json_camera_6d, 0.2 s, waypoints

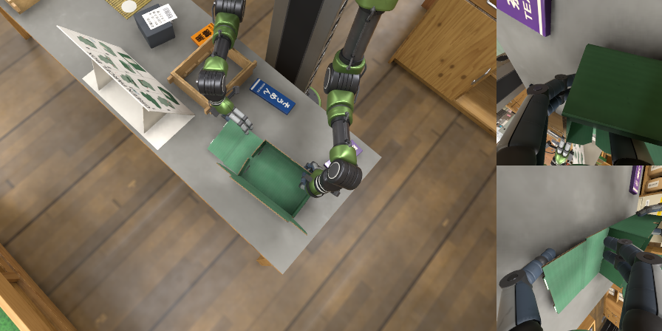R -27 -141 1207, 55 58 60, 56 27 -78, 72, tips 0 -45 145, 12 44 146, -12 44 147. L 202 27 1165, -13 -26 96, -55 82 15, 0, tips 0 6 144, 12 -7 145, -12 -9 144. Base. Camera 1167, 5 -28 -96
{"right": {"position": [-0.027, -0.141, 1.207], "rotation": [0.617, -0.766, 0.179, 0.563, 0.271, -0.781], "gripper": 0.072, "thumb": [0.000, -0.045, 0.145], "index": [0.012, 0.044, 0.146], "middle": [-0.012, 0.044, 0.147]}, "left": {"position": [0.202, 0.027, 1.165], "rotation": [0.825, 0.509, 0.247, -0.551, 0.822, 0.145], "gripper": 0.000, "thumb": [0.000, 0.006, 0.144], "index": [0.012, -0.007, 0.145], "middle": [-0.012, -0.009, 0.144]}, "base": [0.000, 0.000, 0.000]}

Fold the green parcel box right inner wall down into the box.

{"right": {"position": [-0.036, -0.135, 1.199], "rotation": [0.599, -0.781, 0.176, 0.535, 0.227, -0.814], "gripper": 0.072, "thumb": [0.000, -0.045, 0.145], "index": [0.012, 0.044, 0.146], "middle": [-0.012, 0.044, 0.147]}, "left": {"position": [0.205, 0.028, 1.188], "rotation": [0.792, 0.553, 0.258, -0.574, 0.819, 0.006], "gripper": 0.000, "thumb": [0.000, -0.014, 0.134], "index": [0.012, 0.013, 0.134], "middle": [-0.012, 0.011, 0.133]}, "base": [0.000, 0.000, 0.000]}
